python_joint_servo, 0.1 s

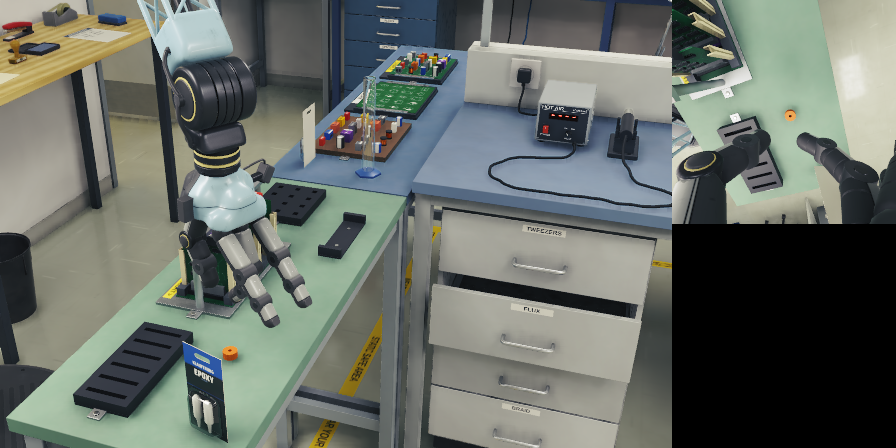R joints 31 41 -27 106 27 42 -11, 460 -500 872, -2 3 -100, 47 -88 -3, 30, tips 0 -28 176, 30 125 157, 0 26 178, -30 125 157. Torso joints 486. Camera 258 -1472 1470, 32 83 -46, 93 -36 0
arm.servo_j([0.542, 0.714, -0.469, 1.845, 0.465, 0.727, -0.193])
arm.gripper.move(0.030)
arm.move_thumb(0.000, -0.028, 0.176)
arm.move_index(0.030, 0.125, 0.157)
arm.move_middle(0.000, 0.026, 0.178)
arm.move_ring(-0.030, 0.125, 0.157)
torso.move(0.486)

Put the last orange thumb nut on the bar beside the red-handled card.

arm.servo_j([0.625, 0.740, -0.361, 1.830, 0.377, 0.670, -0.500])
arm.gripper.move(0.031)
arm.move_index(0.030, 0.124, 0.157)
arm.move_ring(-0.030, 0.124, 0.158)
